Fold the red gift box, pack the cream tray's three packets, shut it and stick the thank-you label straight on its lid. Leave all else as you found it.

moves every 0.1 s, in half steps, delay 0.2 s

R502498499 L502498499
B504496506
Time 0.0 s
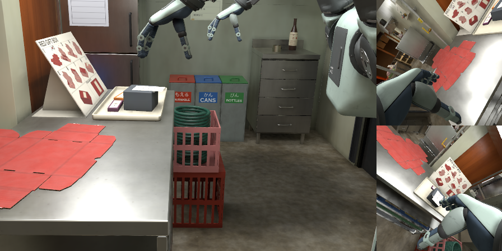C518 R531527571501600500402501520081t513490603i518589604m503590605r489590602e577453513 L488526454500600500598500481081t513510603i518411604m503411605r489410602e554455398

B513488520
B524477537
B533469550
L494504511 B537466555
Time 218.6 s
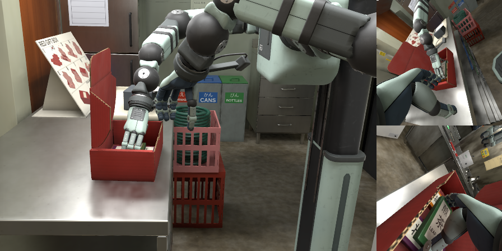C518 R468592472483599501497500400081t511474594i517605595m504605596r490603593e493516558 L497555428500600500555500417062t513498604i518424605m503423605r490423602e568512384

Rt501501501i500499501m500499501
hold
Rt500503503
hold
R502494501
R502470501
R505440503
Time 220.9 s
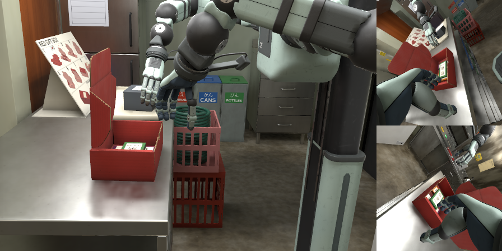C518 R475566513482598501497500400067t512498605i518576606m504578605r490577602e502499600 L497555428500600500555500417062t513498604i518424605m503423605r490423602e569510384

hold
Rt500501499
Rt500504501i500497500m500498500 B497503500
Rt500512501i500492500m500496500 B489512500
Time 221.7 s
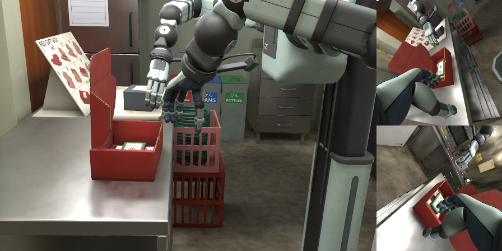C518 R481567508483599500497500400056t512506605i518573606m503575605r490577602e507499595 L503555423500600499555499417062t513498604i518424605m503423605r490423602e574511379

B484518499
Rm500501500
Rt500499500
hold
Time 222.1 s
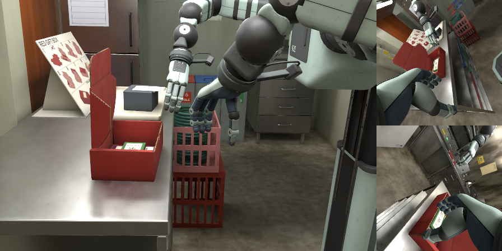C518 R493565494482598501497501400060t512503605i518577606m504576605r490577602e519499584 L515555410499600501555501417062t513498604i518424605m503423605r490423602e584510367

hold
hold
R510494491500498500500
R502498500
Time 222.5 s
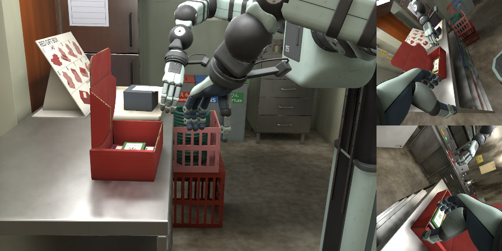C518 R491566497483599500497500400062t512502605i518577606m504576605r490577602e518499584 L512555413500600500555500417062t513498604i518424605m503423605r490423602e584510368

hold
hold
hold
E507498
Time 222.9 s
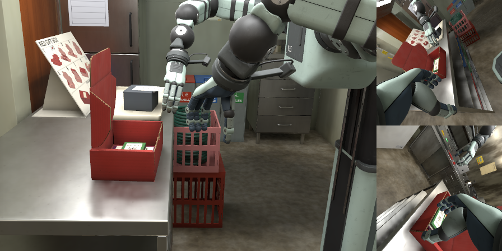C518 R491566496483599500498500400062t512502605i518577606m504576605r490577602e518499584 L513555412500600500555500417062t513498604i518424605m503423605r490423602e584510367

E530493
E561486
E587481
E594479
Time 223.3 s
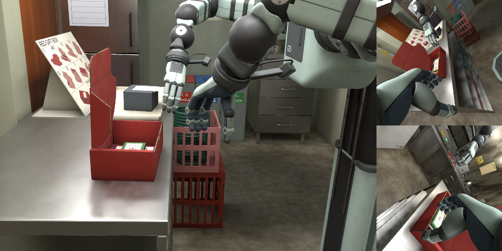C518 R491566496483599500498500400062t512502605i518577606m504576605r490577602e518499584 L513555412500600500555500417062t513498604i518424605m503423605r490423602e584511367

E579482
E549489
hold
hold
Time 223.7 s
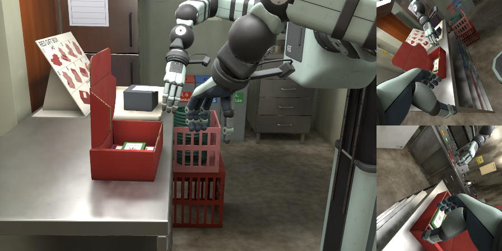C518 R491566496483599500498500400062t512502605i518577606m504576605r490577602e518499584 L513555412500600500555500417062t513498604i518424605m503423605r490423602e584510367

hold
hold
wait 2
R493496521492512500500
R483494541482524499500
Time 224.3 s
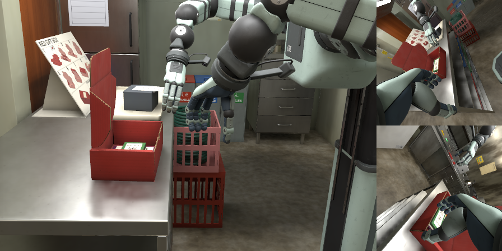C518 R491566496483599500498500400062t512502605i518577606m504576605r490577602e518499584 L513555412500600500555500417062t513498604i518424605m503423605r490423602e584510367

R480494553479528501500
R480494553479528501500
R481494551479530501500
R479494548479530501500
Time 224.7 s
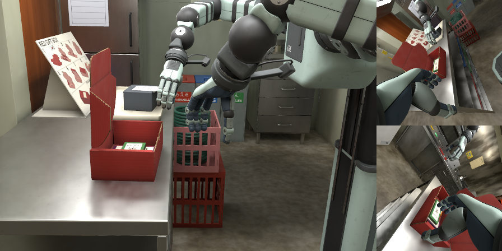C518 R488565503483598493484490402062t512502605i518577606m504576605r490577602e524502593 L513555412500600500555500417062t513498604i518424605m503423605r490423602e584510367

R480494546479528501500
R480494546477528500500
R478494546479528501500
R476496544479528503500 L498498508
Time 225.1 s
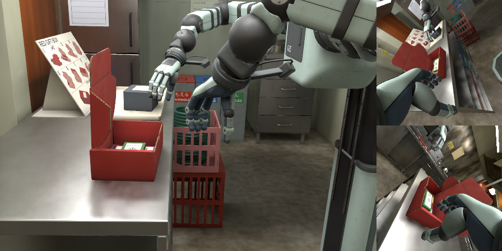C518 R483564513479596481463475411062t512502605i518577606m504576605r490577602e534507604 L513555412500600500555500417062t513498604i518424605m503423605r490423602e584510367

R474498537480528505500 L477504535494506499500
R469500531480530507500 L455510569489514495500
R464504522481530510500e513532505 L445512585487518493500
R459508514482528512500e502534499 L443512587489516495500
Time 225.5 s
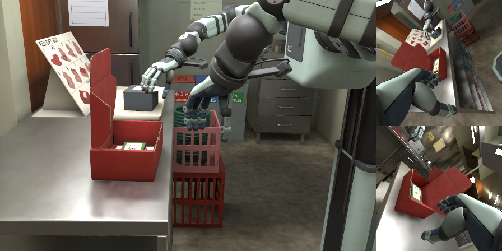C518 R477563522473592472446461426062t512502605i518577606m504576605r490577602e543511610 L511556415500600499554499416062t513498604i518424605m503423605r490423602e581507368

R456508503484528514500 L445512587489516495500
R454508492487528517500 L447512586489516495500
R453510488487528519500 L448518584489516495500
R454510486487528519500 L451526578490516498500
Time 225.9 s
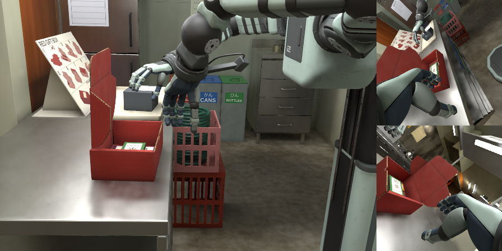C518 R467564525459585467435447445062t512502605i518577606m504576605r490577602e543517610 L498559433505599489542488410062t513498604i518424605m503423605r490423602e556491376

R452510488487528519500 L467544556494510499500
R455510489487526519500 L485556527498506500500
R476506490493516513500 L498538508
L502512499500500502500
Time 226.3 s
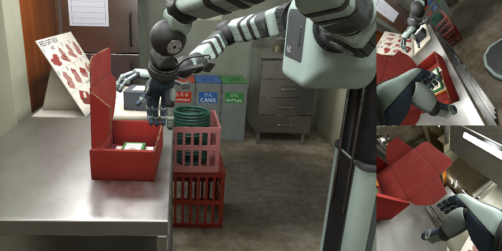C518 R456567522441575470434434465062t512502605i518577606m504576605r490577602e537526603 L488565448507598481532479408062t513498604i518424605m503423605r490423602e536486391

hold
hold
R501498502
hold
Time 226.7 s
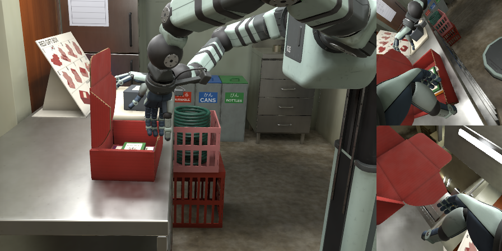C518 R452567521435571472435429472062t512502605i518577606m504576605r490577602e534530600 L487570449506598480531479407062t513498604i518424605m503423605r490423602e534488392

hold
L500498498
hold
L502498500
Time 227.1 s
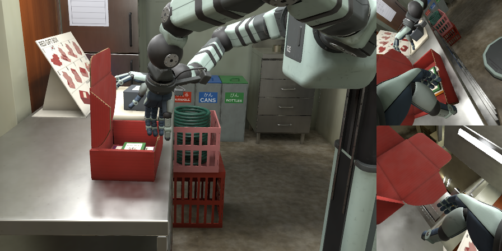C518 R452567521435571472435429472062t512502605i518577606m504576605r490577602e534530600 L487570449506598480531479407062t513498604i518424605m503423605r490423602e534488392

hold
hold
L500512498e494516500
R500498498 L500524498
R499500487 L500526498
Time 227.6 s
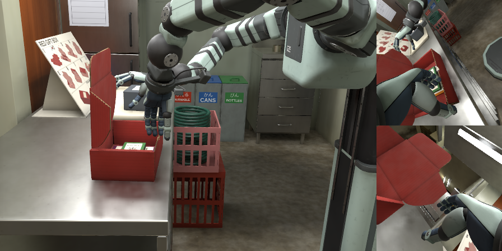C518 R452567521435571472435429472062t512502605i518577606m504576605r490577602e534530600 L487570449506598480531479407062t513498604i518424605m503423605r490423602e534489392

R500500475 L502520500
R517500475 L502510499
R532502479e503516495 Lm500499501
R540502479
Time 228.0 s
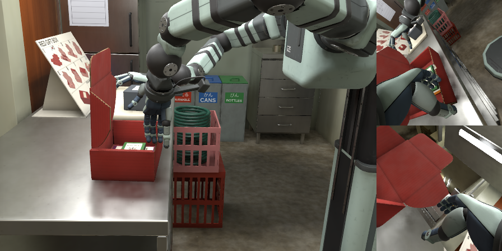C518 R452567518435571472435429472062t512502605i517577606m504576605r490577602e533531598 L486575449506598480531479407061t513498604i518424605m503425604r490423602e533491392

R539502477
R536504472 Lm500495501
R531504467 Lm500494501
R526502463i502500499 Lm500493501
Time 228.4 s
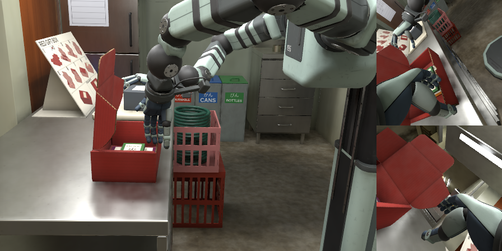C518 R459568515435571472435429472062t512502605i516577606m504576605r490577602e534533598 L487575449506598480531480407060t513498604i518424605m503427605r490423602e533491392

R523502460 Lm500492501
R515502458
R509502457i502500500 Lm500491501
R502502459
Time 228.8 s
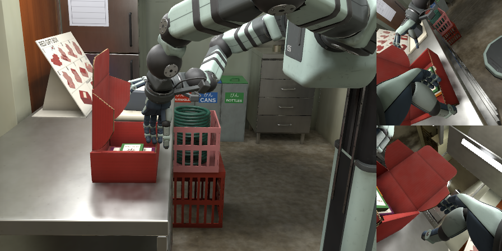C518 R464569508435571472435429472061t512502605i517576605m504576605r490577602e532537594 L486575449506598480532480407060t513498604i518424605m503427605r490423602e533491392

R499502463e486518467 Lm500490501
R496502466
R496500476 Lm501489501
R504498501i501501501
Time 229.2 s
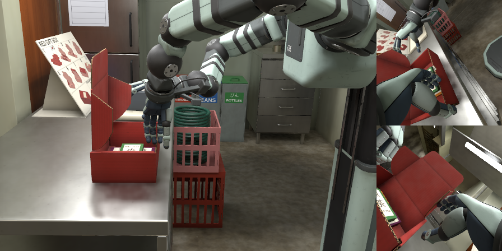C518 R465569499435571472435429472061t512502605i518576605m504576605r490577602e528540587 L486575449506598481532480407060t513498604i518424605m503426605r490423602e533491392

R513498528
R513496545 Lm500489501
R510494550i500501500 Lm500488501
R504492549
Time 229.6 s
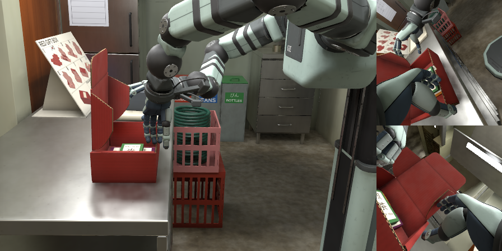C518 R465569499435571472435429472061t512502605i518576606m504576605r490577602e528540587 L486575448506598481532480407061t513498604i518424605m504425605r490423602e533491392

R502492548500498498500 Lm499488500
R514480549506490491500i499500500e533454558
R527468546512482485500t500501500m500498500r500499500 Lm499488500
R522464535517476484500t500505500i499496500m500495500r500496500 L503506503
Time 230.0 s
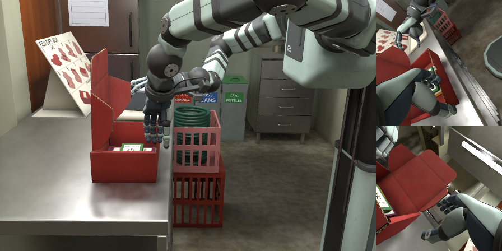C518 R466568509436571472435430471062t512502605i519577606m504576605r490577602e533535595 L486575449505598481532480407061t513498604i518424605m504424605r490423602e533491392

R512468519520474487500 L501500502m500491500
R502472509523472491500m500496500r500496500 L499460498m500502500
R498472501524472494500t500503500i500497500r500497500 L496424493501504502500t500498500i500502500m500499499r500502500
R496472499524472494500t500503500i500499500 L487418480506512510500t500494500i500505500m500503500r500505500
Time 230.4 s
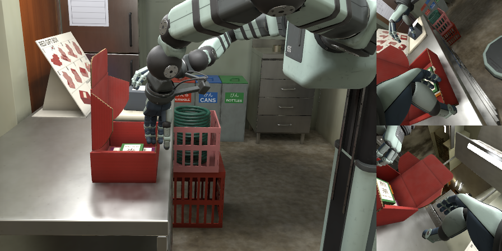C518 R470561517448580471435441453055t512505605i517574606m504572605r490574602e539521607 L486575449506598480531479407067t513498604i518424605m503413606r490423602e533491392

R495474497524472494500t501510500i500495500m500497500 L475430467508518517500i500505500m500506500
R491476494524472496500t500501500i500499500m499500500 L465442458510522519500i500504500m500511500r500504500
R489476493524472496500t500498500i500499500m500501500 L459450457510524519500m500512500
R489476493524470496500m500501500 L459454459510524519500t500497500i500502500m500499500
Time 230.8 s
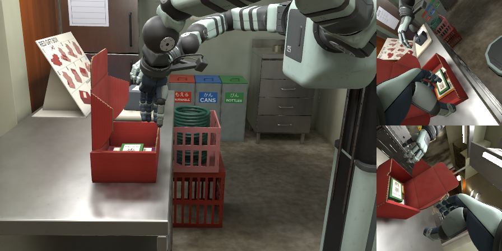C518 R470556517457587476445454431049t513510605i517572606m504570605r490571602e538511607 L483560445498599484525485404059t513494604i518427605m503417605r490427602e538485390

R489476493524470496500 L460454461512524519500t500491500i500505500m500498500
R491474494523472498500 L456454470512524519500t500501500i500501500m500503500
R491474494521472497500 L450456487510522519500t500502500i500499500m500505500
R491476494522472495500e469470461 L448470526505514514500m500505500
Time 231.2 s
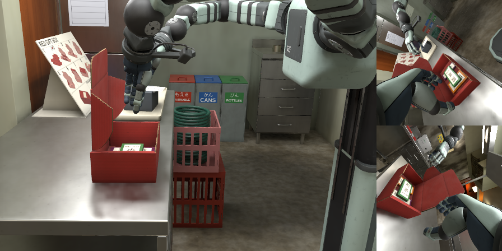C518 R467551515464592483461469413050t513508605i517571606m503571605r490571602e533502602 L473549436482598493509495401051t513490604i518430605m503422605r490429602e542483387

R489476493524472496500 L453484556t500502500m500503500e451502545
R489476487523472498500 L470494546
R489478477521472497500 L491498518500500500500
R491484448517478498500
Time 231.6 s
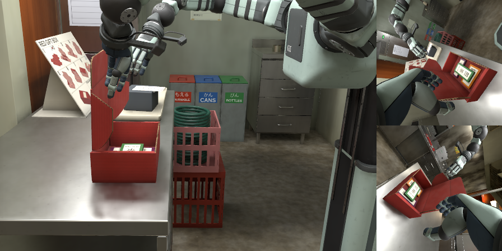C518 R465546514469595492481486403050t513508605i517571606m503570605r490571602e527495594 L461543440472596500498500400050t513491604i518430605m503428605r490429602e536482393

R492490428513486499500
R494496449508494500500
R498500483
R501500502
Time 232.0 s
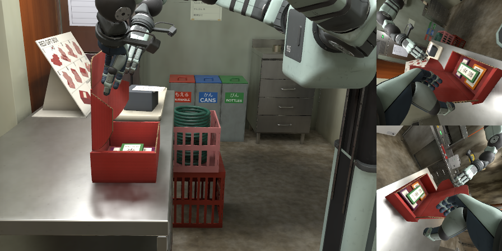C518 R462543504472596500497499400050t513508605i517571606m503570605r490571602e519487580 L460542442472596500498500400050t512491604i518430605m503429605r490429602e534482395

hold
hold
hold
L505498497
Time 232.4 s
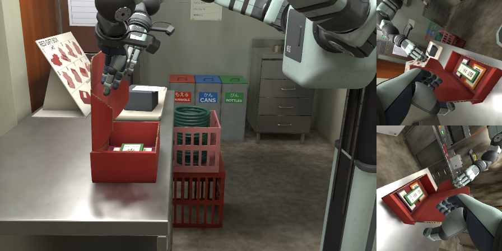C518 R462543502472596501497500400050t513508605i517571606m503570605r490571602e518487577 L460542443472596500498500400050t512491604i518430605m503429605r490429602e534482395

R504500499
hold
hold
hold
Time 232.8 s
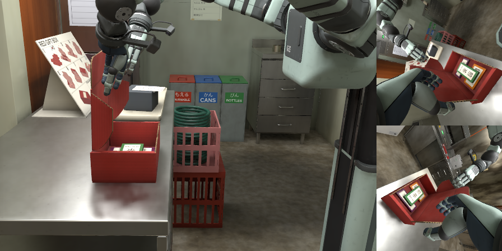C518 R462543502472596501498500400050t513508605i517571606m503570605r490571602e518487577 L460542442472596501498500400050t512491604i518430605m503429605r490429602e534482395

R495518497500494500500t500503500i500497500m500497500r500497500 L508518492500496502500t500498500i500503500m500503500r500503500
R488538491500490502500t500507500m500498500r500494500 L511538482501492502500t500492500i500504500r500506500
R486544490500490502500t500501500i500499500r500499500 L507544481501492502500t500499500i500501500m500501500r500501500
R489538495t500503500i500498500m500497500r500498500 L502542486500494500500t500497500i500503500m500503500r500503500
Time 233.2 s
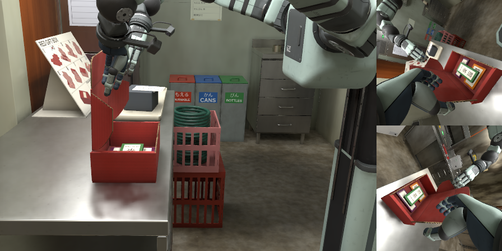C518 R461544501472596500499500400049t513508605i517570606m503570605r490571602e518487577 L460544442472596500499500400049t512491604i518430605m503429605r490429602e535483394

R494536500500498500500t500504500i500495500m500495500r500496500 L499538496t500497500i500505500m500505500r500504500
R496530501t500504500m500495500r500495500 L498532501t500496500
R498518500t500504500i500495500m500495500r500495500 L498518508500500502500t500496500i500505500m500505500r500505500
R501504494t500504500i500494500m500495500r500495500 L502504509t500496500i500505500m500506500r500505500
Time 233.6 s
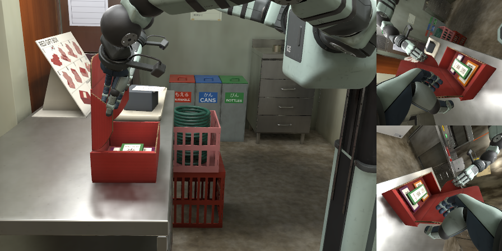C518 R458553500472596499504500400041t513513605i517567606m503566606r490567602e515492574 L461553438471596499504500400041t513487604i518434605m503433606r490434602e535487391

R504498491t500504500i500494500m500495500r500494500e494510490 L503498511t500496500i500505500m500506500r500505500
R506498491t500504500i500494500m500494500r500494500 L503496511t500496500i500505500m500506500r500505500
R504500493t500505500i500493500m500494500r500494500 L503498511t500495500i500505500m500506500r500505500
R504498493t500500499i500493500m500494500r500494500 L503498511t500501500i500505500m500506500r500505500
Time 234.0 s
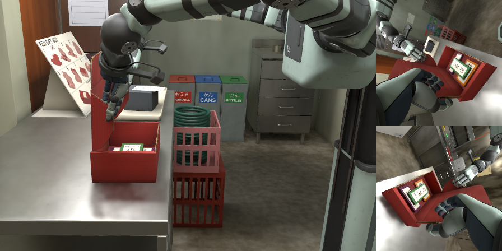C518 R458556498471596499504500400029t513517605i517559606m504559606r490559602e514494573 L460556440471596499504500400029t513482605i518441605m503441606r490441602e534489391

R504498493t500499500i500493500m500494500r500494500 L503498511t500501500i500505500m500506500r500505500
R504498493i500493500m500494500r500494500 L503498511i500505500m500506500r500505500
R504498493i500493500m500494500r500494500 L503498513i500505500m500506500r500505500
R504498493i500493500m500494500r500494500 L503498513i500506500m500506500r500505500
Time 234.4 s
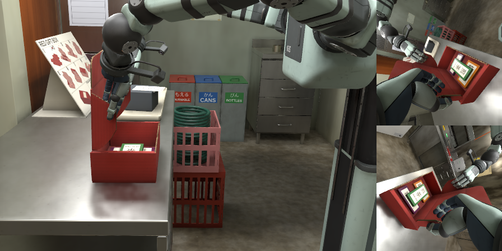C518 R458556496472596499504500400022t513518604i517552606m504553606r490553603e514494572 L460556442471596499504500400023t512482605i518446605m503447606r490446602e534488392

R504498493i500494499m500494499r500494500 L501498511i500506500m500506500r500505500
R506500493500500502500m500494499r500494499 L504500509500500502500i500506500m500506500r500505500
R517508496498500514500t501512498i500494498m500498499r500493499 L516508508500500515500t500494499i500505499m500502499r500506500
R529518499499500529500t502524493i499490495m500497497 L531516506499500529500t501485497i500506497m500502498r500507500
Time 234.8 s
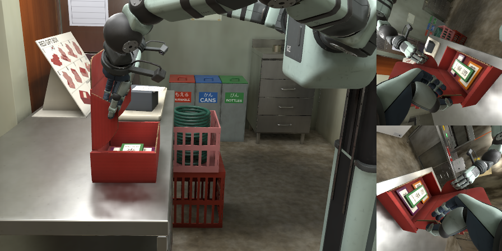C518 R459556495471596499504500400016t513517605i517544606m504546606r490546603e513494570 L460556444471596499503500400017t512483605i518453606m503454606r490452602e533488393

R537522499499500535500t503534487i499484492m500495496r500497500 L538520504499500535500t502474492i499510494m501504496e541530455
R539524500497500534500t504530486i499485491m500494496 L536522503499500535500t504467486i499514491m501508495e540538457
R533528500498498532500i499483491m501494498r501494497 L531526502499500535500i499512493e539536462
R529532501500498533500i499481489m501494498r502493496 L526528503499500535500t503475488i499515493m500508497r501507497
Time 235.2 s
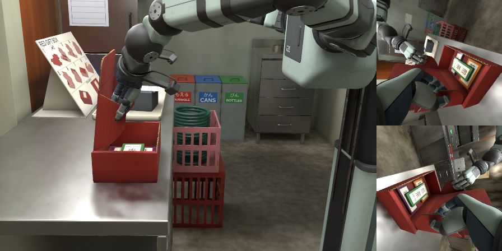C518 R463559494455589498504500400000t513528603i516538604m503541603r489540602e516496577 L465559445455589498503500400001t513473603i517461603m503458604r490459603e540492385

R526534503499500535500t504526488i498480489m501494498 L526532503500500533500r501507496
R522536504497500534500t503527487r501495498e509548523 L522532502500500533500t503474488i499517492m501509497
R519538505497500534500r501496498e509558521 L518534501497500534500t504473486r502506497e513524491
R516538504500500533500e509562515 L516534500498500532500t504472486r502505498e518542486
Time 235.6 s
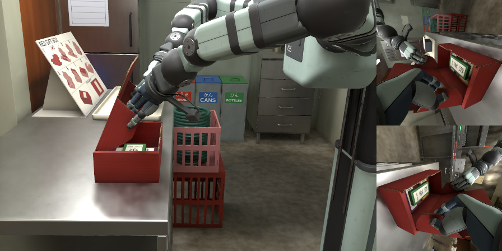C518 R469565493431573497504500400000t513529603i517538604m505539603r490539601e518505584 L471565446431572498503501400000t513471603i517461603m502461604r489461602e550501377

R511532505499500529500 L513528499499500527500
R509526504500500523500 L510524501500500523500e499524498
R507524504499500520500e502532499 L509522506501500521500e470490513
R505520505500500516500 L508516500500498515500e464474520
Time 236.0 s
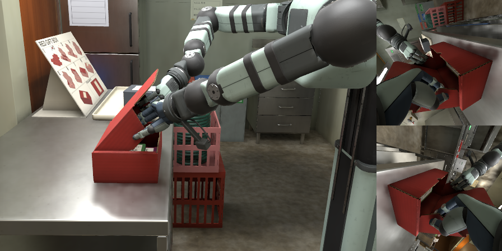C518 R472570494418557496505500400000t513528603i517538604m505539603r490539602e520514587 L473571445418557498503500400000t513471603i517462604m502461604r490461602e553508375

R503510505 L505506497500498508500i499516491r500503498e476480514
hold
hold
hold
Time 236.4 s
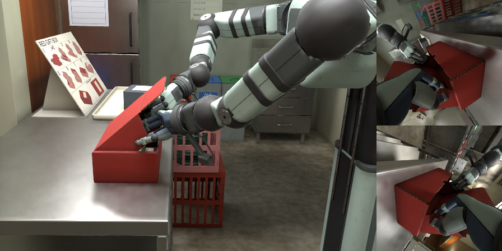C518 R473573494412548496505500400000t513529603i517538604m505539603r490539602e520519586 L474574445412547497504500400000t512471603i517462604m502461604r490461602e548505378

Rt502516494i499489495m499497498r500498499 Lm502508495
Rt500502500i500499500m500499500r500499500
Rt500499500i500501500m500501500r500501500
hold
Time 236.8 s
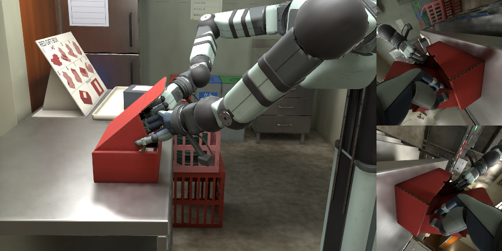C518 R473573494412548496505500400000t513528603i517538604m504539603r490539602e520519586 L474574445412547497503500400000t512471603i517462604m503461604r489461602e548505378

Rt500500499m500501499r500501500
Rt500499499i500500501m500501499r500501500 L502500500
Rt500496500i500503501m501504500r500504499
Rt500493501i500512500m501511501r500511500
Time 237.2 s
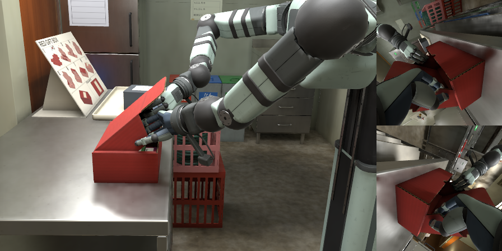C518 R473574494412548496505500400001t512527603i517540605m505541603r490541602e520519586 L474574445412547497503500400000t512471603i517462604m504461604r489461602e548505378

Rt500495501i500517500m500514502r500514500
Rt500498501i500514500m499510502
Rt500501501i500507500r500505500
Rt500502501i501500500m498501501
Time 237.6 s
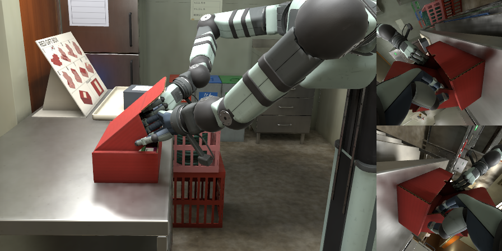C518 R473574494412548496504501400019t512521604i517552605m505552604r490552602e520519586 L474574445412547497504500400000t512471603i517462604m504461604r489461602e548505378

R510492502t500503501i500498500
R526478505499500496500t500502500
R537466509500502494500t500498500i500503500m500503500r499504500
R538462512498504491500t500493500i500507500m500507500r499507500
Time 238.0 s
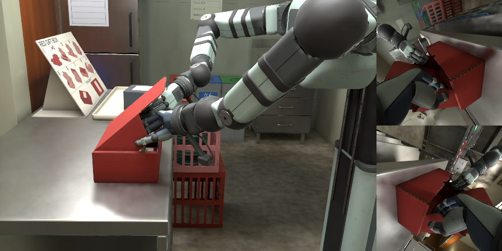C518 R475572495413549496505500400019t512523605i518555606m503555605r490555602e521518588 L474574445412547497503500400000t512471603i517462604m504461604r489461602e548505378

R532464521495508486500t500492500i500508500m500508500r500508500
R518468534491514479500 Li499517490
R508472541488518474500
R503474544486520474500r500501500
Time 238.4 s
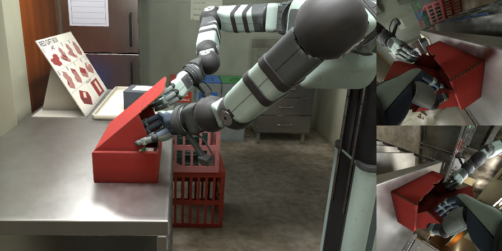C518 R481565498417556499500497400032t512517605i518561606m503562605r489562602e522512591 L474574445412547497504500400000t512471603i517462604m504461604r489461602e548505378

R501474544486522474500
R498474539486522474500
R497470528484522475500t500498500i500502500m500502500r500502500e517474515
R497466514481522479500t500494500i500506500m500505500r500505500
